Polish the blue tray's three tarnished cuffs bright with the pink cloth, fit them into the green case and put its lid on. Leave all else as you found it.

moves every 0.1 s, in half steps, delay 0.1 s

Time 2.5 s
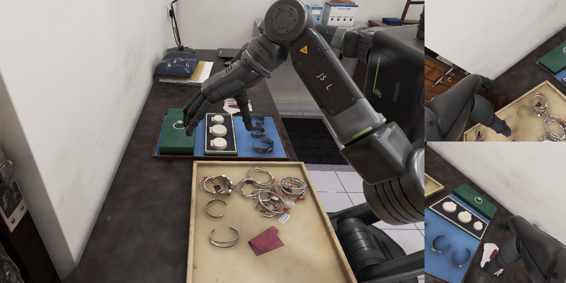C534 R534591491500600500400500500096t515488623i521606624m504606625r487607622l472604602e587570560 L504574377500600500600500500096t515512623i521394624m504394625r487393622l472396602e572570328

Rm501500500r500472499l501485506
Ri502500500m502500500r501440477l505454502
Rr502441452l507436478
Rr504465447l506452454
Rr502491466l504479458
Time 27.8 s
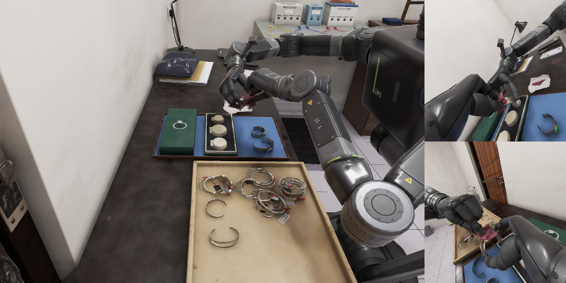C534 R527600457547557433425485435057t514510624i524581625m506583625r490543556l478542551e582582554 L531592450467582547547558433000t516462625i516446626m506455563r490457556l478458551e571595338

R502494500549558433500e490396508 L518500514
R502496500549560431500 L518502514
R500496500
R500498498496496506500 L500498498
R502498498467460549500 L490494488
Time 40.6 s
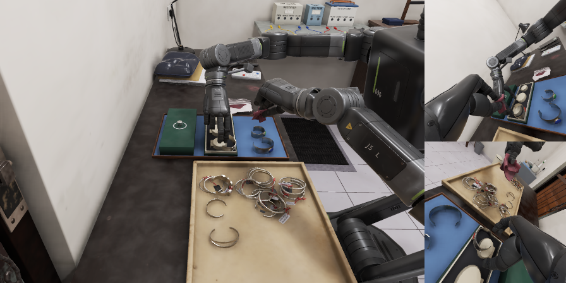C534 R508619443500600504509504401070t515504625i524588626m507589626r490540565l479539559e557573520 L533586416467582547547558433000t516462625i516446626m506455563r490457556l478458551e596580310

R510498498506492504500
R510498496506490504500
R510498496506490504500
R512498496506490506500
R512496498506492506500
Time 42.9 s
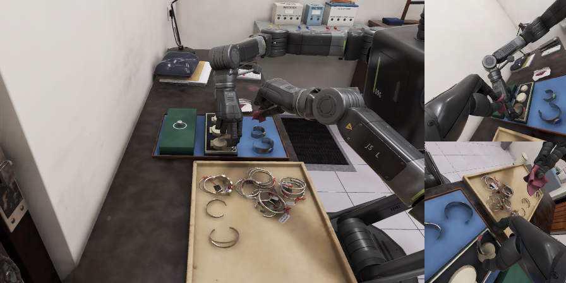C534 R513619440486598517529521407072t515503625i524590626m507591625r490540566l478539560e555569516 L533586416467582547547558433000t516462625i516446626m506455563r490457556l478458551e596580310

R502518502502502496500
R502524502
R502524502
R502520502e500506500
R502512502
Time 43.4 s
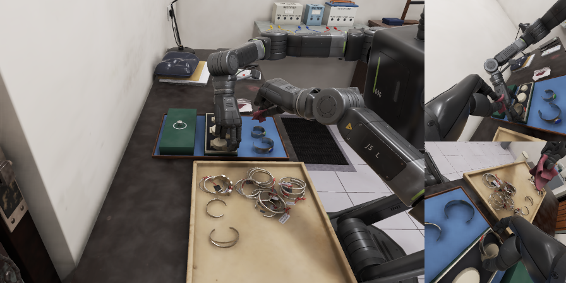C534 R513623440489598519528521406072t515503625i524590626m507591625r490540566l478539560e555571515 L533586416467582547547558433000t516462625i516446626m506455563r490457556l478458551e596580310

hold
hold
hold
Rt500504500i500496500m500495500
hold
Rt500504500m500495500
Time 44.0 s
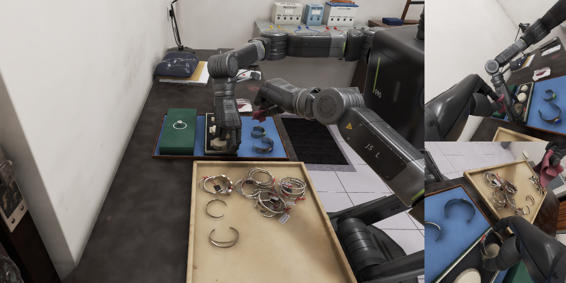C534 R513625440489598519528521406069t515505625i524589626m507588625r490540566l478539560e555571515 L533586416467582547547558433000t516462625i516446626m506455563r490457556l478458551e596580310

Rt500504500i500496500m500495500
Ri500496500m500495500
Rt500504500i500501500m500495500
Rt500502500i500499500m500499500
Rt500509500i500496500m500496499r500500498l500500498
Rt500515499i500492500m500493499r500500497l501500497
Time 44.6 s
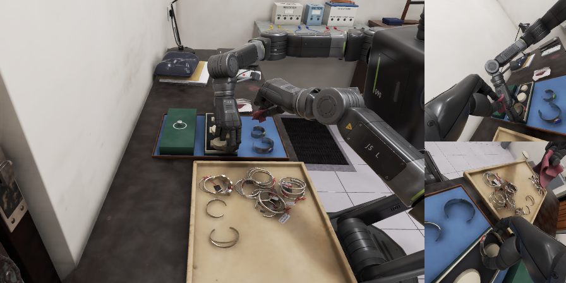C534 R513625440489598519528521406062t515508625i524586626m507584626r490540566l478539560e555571515 L533586416467582547547558433000t516462625i516446626m506455563r490457556l478458551e596580310

Rt501517498m500491498
R500490502t501517498i499491499m500489498r500500497l501501497
R500474504498502500500i499490499m499488498r500500497
R496466504496506498500l501500498
R492468508490514496500i500493500m500488498r500500497l500500498
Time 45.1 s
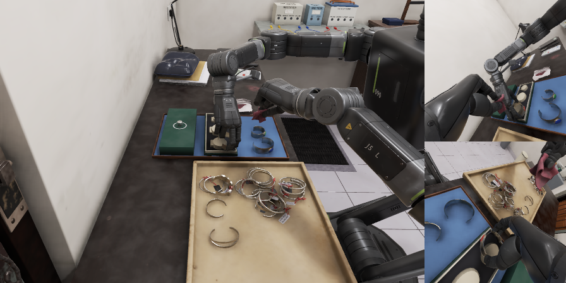C534 R513622441489598518528521406057t516511624i523583625m506583625r490540561l479540555e555571515 L533586416467582547547558433000t516462625i516446626m506455563r490457556l478458551e596580310

R484480512486522494500
R480490516482528492500t500517498r500501497l500500498
R478498516480530490500
R478504518478532490500m500489498r500501498l500501498
R480504514482526494500
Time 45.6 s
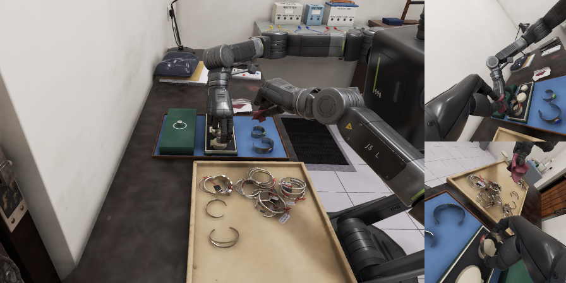C534 R509619443498600507510507401057t515511624i524582625m506583625r490541558l479540553e557572519 L533586416467582547547558433000t516462625i516446626m506455563r490457556l478458551e596580310

R490502510490516496500
Rr500501499l500501499
R502498502
hold
R502500502
R502506502498500496500
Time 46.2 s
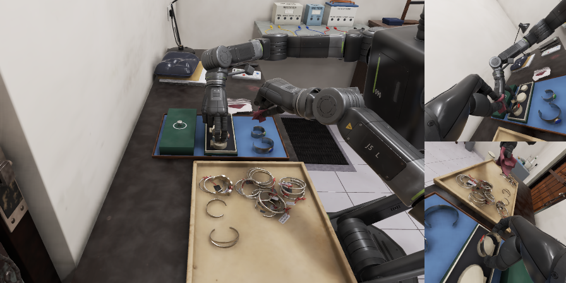C534 R507620444500600501500501400057t515511624i524582626m506583625r490542556l478542551e558575523 L533586416467582547547558433000t516462625i516446626m506455563r490457556l478458551e596580310

R504512502496500492500e498504492
R504516500498500492500
R502516502
R502516502
R502514502
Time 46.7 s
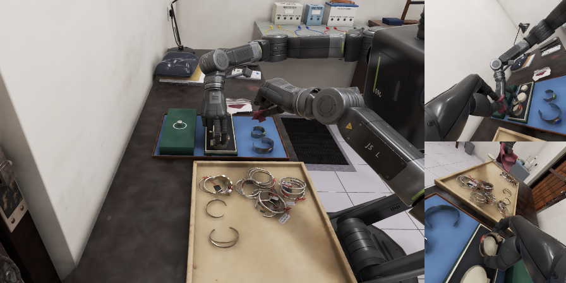C534 R508623444505600500500500400057t515511624i524582626m507583625r490542556l478542551e558576522 L533586416467582547547558433000t516462625i516446626m506455563r490457556l478458551e596580310

R502510500
R502508500
hold
hold
R502498502
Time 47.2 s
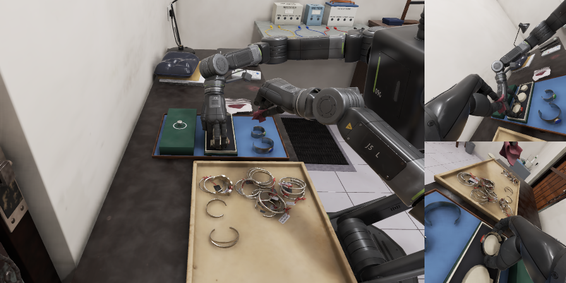C534 R508626444505600500500500400057t515511624i524582626m507583625r490542556l478542551e558577521 L533586416467582547547558433000t516462625i516446626m506455563r490457556l478458551e596580310

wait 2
Rt500510499i499496500m500493499
R502496502t500502500i500499500m500499500
R502494502t500499500i500501500m500501500
R502492502t500499500i500502500m500502500
R502484500t500499500i500503500m500502500
R504474500t500498500i500503500m500503500
R512464500500510500500t500493500i500507500m500507500r500499502l500499502
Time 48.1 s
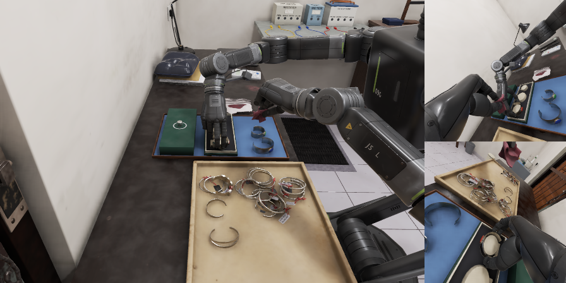C534 R508625444505600500500500400062t515508624i524585626m507585626r490542556l478542551e558577522 L533586416467582547547558433000t516462625i516446626m506455563r490457556l478458551e596580310

R524462502500522500500t500491500i500509500m500509500r500499504l500499503
R540470501500532502500l501497504
R554484501500538502500r500499506l501499505
R562494499502540502500e525476554
R564496499500540502500r500499504l500500503e523474548
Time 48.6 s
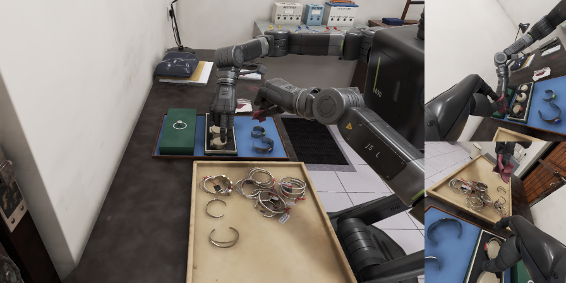C534 R515619444504600499479500402080t515499624i524594626m507595626r490541562l479539556e561573530 L533586416467582547547558433000t516462625i516446626m506455563r490457556l478458551e596580310

R562498499500538502500
R560502499500538502500r500500502l500500502
R558502499502540502500
R558502497502540502500
R558502497500540502500
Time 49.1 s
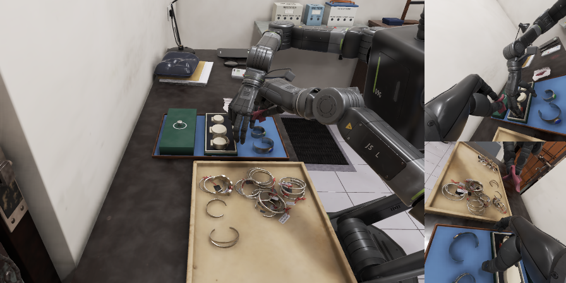C534 R529619443501600500449500414080t515499624i524594626m507595626r490540566l478539559e566568538 L533586416467582547547558433000t516462625i516446626m506455563r490457556l478458551e596580310

R558504497500540500500
R558504499500540500500e498500496
R554502499502538502500
R536500499500526502500
R518500500
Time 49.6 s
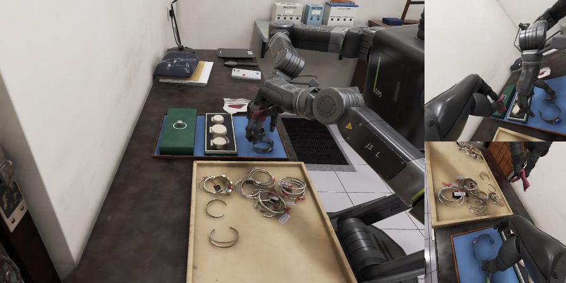C534 R542620443499600500425500434080t515499624i524594626m507595626r490540566l478539559e566568539 L533586416467582547547558433000t516462625i516446626m506455563r490457556l478458551e596580310

hold
hold
hold
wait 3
R502510500500498500500
R500524500502496500500
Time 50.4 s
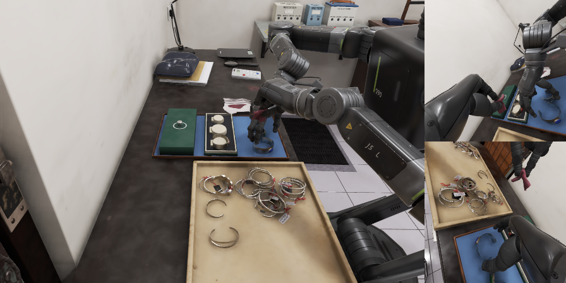C534 R543620443500600500423500436080t515499624i524594626m507595626r490540566l478539559e566569538 L533586416467582547547558433000t516462625i516446626m506455563r490457556l478458551e596580310

R500534500
R500532500500498500500
R502526500
R502520502
hold
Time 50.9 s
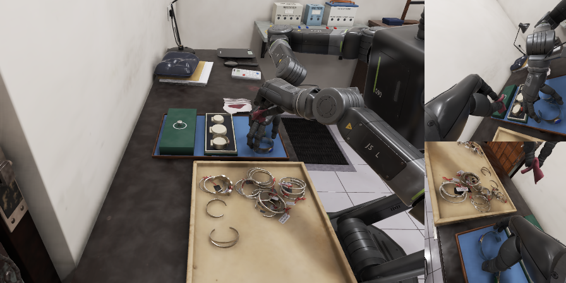C534 R542627442500600500425500434080t515499624i524594626m507595626r490540566l478539559e566573538 L533586416467582547547558433000t516462625i516446626m506455563r490457556l478458551e596580310

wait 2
R502498500t500501500
Rt500505500i500496500m500495500
hold
Rt500505500i500496500
Rt500505500i500496500m500495500
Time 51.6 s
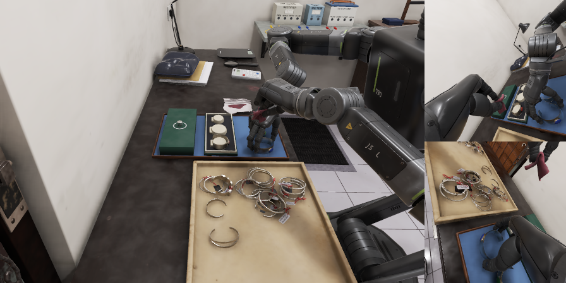C534 R543628442500600500425500434072t515504624i524591626m507590626r490540566l478539559e566574538 L533586416467582547547558433000t516462625i516446626m506455563r490457556l478458551e596580310

Rt500505500i500496500m500495500
Rt500505500i500496500m500499500
Rt499500500i500496500m500501500
Rt500502500i499500500m500499500
Rt500509500i499497500m500494499r500500499l500500499
Rt501517500i499494500m500492499r500500497l501500497
Rt501519499i500492500m500491499
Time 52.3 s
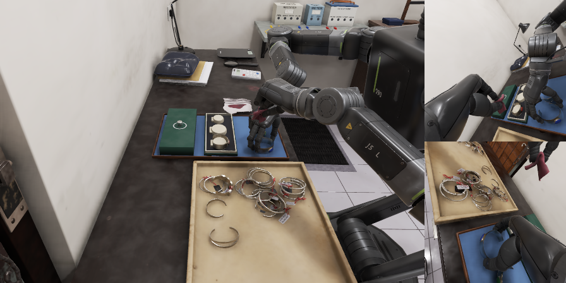C534 R543628442500600500425500434067t515506624i524587625m506588625r490540565l478539559e566574538 L533586416467582547547558433000t516462625i516446626m506455563r490457556l478458551e596580310

Ri500492500r500500497
R500484504494500496500t501518499i499491500m500490499r500500497l500500498
R498462506482498488500l500500498
R492446512472498483500r500500497l500500498
R486444518468496479500r499500497l501501498
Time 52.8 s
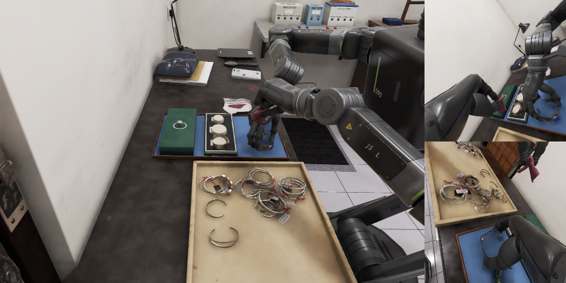C534 R542625443504600494425499434065t515507625i524587626m506588625r491540561l479539555e567573540 L533586416467582547547558433000t516462625i516446626m506455563r490457556l478458551e596580310

R480452524466496479500
R473456529464496477500r500501498l500501498
R471460531462496477500 L500500520
R469460533462496477500 L499500548
R471462535462498477500r499501499l500501499 L499502574
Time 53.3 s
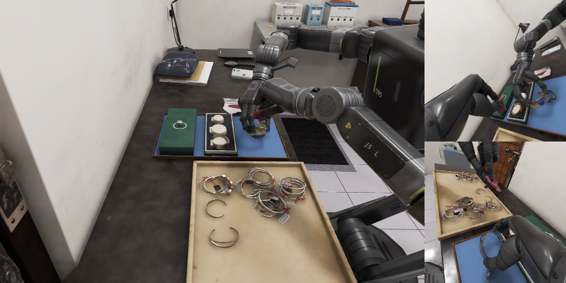C534 R537614447523592467427494432065t515507625i524587626m506588625r491541558l479541552e576572551 L533586418467582547547558433000t516462625i516446626m506455563r490457556l478458551e596580311

R471462535464498477500 L497502582
R471460533464496477500 L500502584
R473462531464496477500r500501499 L499502582
R473462529462496477500 L499502582
R473464529462496477500 L499504582
